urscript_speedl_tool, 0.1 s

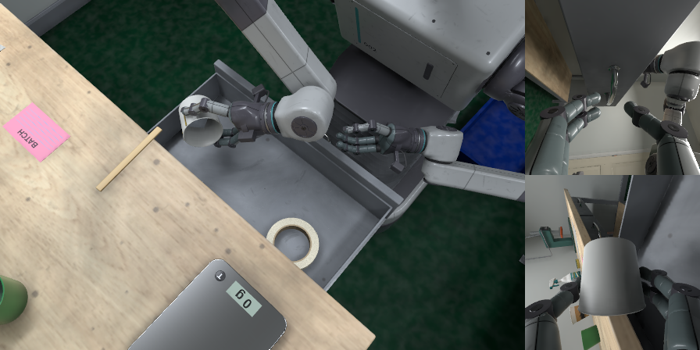R -138 716 421, -89 42 17, 41 91 -11, 72, tips 0 -47 146, 12 42 147, -12 42 147. L 177 821 449, -99 -13 2, 13 -99 -1, 32, tips 0 25 145, 12 -25 147, -12 -24 147. Camera 866, -2 92 39, 100 2 0

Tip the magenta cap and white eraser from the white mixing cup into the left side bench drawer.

speedl(in_tool([0.050, 0.076, 0.019, 0.06, 0.23, -0.68]), a=5) # right
rq_move(139) # right
set_thumb([0.000, 0.000, 0.000]) # right
set_index([0.000, 0.000, 0.000]) # right
set_middle([0.000, 0.000, 0.000]) # right
speedl(in_tool([0.000, 0.000, 0.000, 0.00, 0.00, 0.00]), a=5) # left
rq_move(190) # left
set_thumb([0.000, 0.000, 0.000]) # left
set_index([0.000, 0.000, 0.000]) # left
set_middle([0.000, 0.000, 0.000]) # left
